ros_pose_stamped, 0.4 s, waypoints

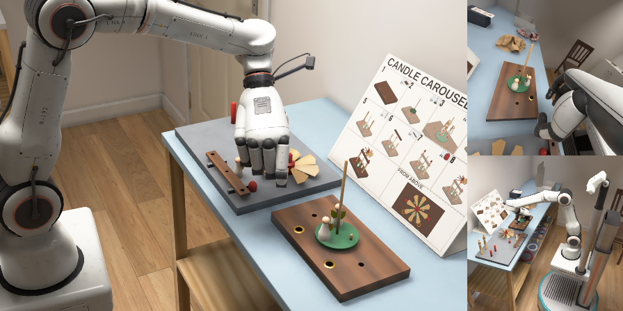R 566 -60 930, 12 -10 -99, -36 -93 5, 24, tips 24 35 155, 24 99 157, 9 62 105, -14 57 94, -30 55 84. Base. Camera 129 -967 1609, 29 80 -53, 94 -34 0
pose: {position: {x: 0.5661, y: -0.0598, z: 0.9300}, orientation: {x: 0.980, y: -0.183, z: 0.071, w: 0.039}}
gripper: {position: 0.0242}
thumb: {thumb_x: 0.0236, thumb_y: 0.0345, thumb_z: 0.1548}
index: {index_x: 0.0240, index_y: 0.0985, index_z: 0.1566}
middle: {middle_x: 0.0086, middle_y: 0.0615, middle_z: 0.1055}
ring: {ring_x: -0.0140, ring_y: 0.0570, ring_z: 0.0938}
little: {little_x: -0.0302, little_y: 0.0552, little_z: 0.0843}
base: {forward: 0.0000, left: 0.0000, turn_left: 0.000}

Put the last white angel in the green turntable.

pose: {position: {x: 0.5563, y: -0.0156, z: 0.9238}, orientation: {x: 0.943, y: -0.329, z: 0.044, w: 0.033}}
gripper: {position: 0.0239}
thumb: {thumb_x: 0.0242, thumb_y: 0.0347, thumb_z: 0.1551}
middle: {middle_x: 0.0086, middle_y: 0.0615, middle_z: 0.1056}
ring: {ring_x: -0.0141, ring_y: 0.0572, ring_z: 0.0933}
little: {little_x: -0.0298, little_y: 0.0552, little_z: 0.0840}
base: {forward: -0.0001, left: -0.0001, turn_left: 0.000}
